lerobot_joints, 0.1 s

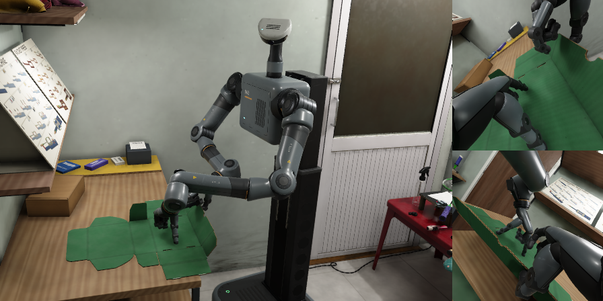R joints 30 24 -90 102 -40 -78 99, 424 88 56, 49 9 -86, 85 16 50, 30, tips 18 14 109, 27 77 109, 6 44 75, -13 41 67. L joints 24 31 -26 86 71 -76 -61, 546 150 12, -1 -1 -100, -9 100 -1, 76, tips 17 15 121, 29 -110 122, 6 -44 75, -13 -40 67. Torso joints 728. Base. Camera 973 1406 807, -43 -84 -34, -89 45 4
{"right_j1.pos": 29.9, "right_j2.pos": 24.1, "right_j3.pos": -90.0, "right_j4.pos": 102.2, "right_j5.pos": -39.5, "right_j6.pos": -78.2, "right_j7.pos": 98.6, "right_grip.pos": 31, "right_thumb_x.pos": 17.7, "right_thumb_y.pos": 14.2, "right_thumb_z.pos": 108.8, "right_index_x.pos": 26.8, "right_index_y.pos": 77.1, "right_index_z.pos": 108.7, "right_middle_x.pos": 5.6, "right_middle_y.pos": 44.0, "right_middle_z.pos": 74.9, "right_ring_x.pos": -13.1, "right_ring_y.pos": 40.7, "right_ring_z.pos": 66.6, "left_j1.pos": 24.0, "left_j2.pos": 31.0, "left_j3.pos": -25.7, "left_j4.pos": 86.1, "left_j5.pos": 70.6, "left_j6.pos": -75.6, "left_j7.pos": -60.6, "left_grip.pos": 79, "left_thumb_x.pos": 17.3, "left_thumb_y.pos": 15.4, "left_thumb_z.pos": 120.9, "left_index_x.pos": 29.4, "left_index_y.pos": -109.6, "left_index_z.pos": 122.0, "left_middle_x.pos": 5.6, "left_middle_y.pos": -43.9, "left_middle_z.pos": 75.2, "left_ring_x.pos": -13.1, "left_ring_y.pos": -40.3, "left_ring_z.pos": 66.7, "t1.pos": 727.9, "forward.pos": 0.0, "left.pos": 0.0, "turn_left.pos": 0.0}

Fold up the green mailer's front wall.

{"right_j1.pos": 31.3, "right_j2.pos": 24.9, "right_j3.pos": -88.9, "right_j4.pos": 101.0, "right_j5.pos": -41.6, "right_j6.pos": -76.7, "right_j7.pos": 99.9, "right_grip.pos": 29, "right_thumb_x.pos": 16.7, "right_thumb_y.pos": 17.1, "right_thumb_z.pos": 106.9, "right_index_x.pos": 26.6, "right_index_y.pos": 76.8, "right_index_z.pos": 109.0, "right_middle_x.pos": 5.6, "right_middle_y.pos": 44.0, "right_middle_z.pos": 75.3, "right_ring_x.pos": -13.1, "right_ring_y.pos": 40.7, "right_ring_z.pos": 66.7, "left_j1.pos": 23.8, "left_j2.pos": 30.2, "left_j3.pos": -25.6, "left_j4.pos": 83.2, "left_j5.pos": 71.8, "left_j6.pos": -74.7, "left_j7.pos": -63.5, "left_grip.pos": 65, "left_thumb_x.pos": 14.3, "left_thumb_y.pos": 7.4, "left_thumb_z.pos": 122.9, "left_index_x.pos": 29.7, "left_index_y.pos": -111.2, "left_index_z.pos": 121.7, "left_middle_x.pos": 5.6, "left_middle_y.pos": -44.0, "left_middle_z.pos": 75.2, "left_ring_x.pos": -12.9, "left_ring_y.pos": -39.4, "left_ring_z.pos": 67.4, "t1.pos": 727.2, "forward.pos": -0.2, "left.pos": 0.0, "turn_left.pos": 0.0}
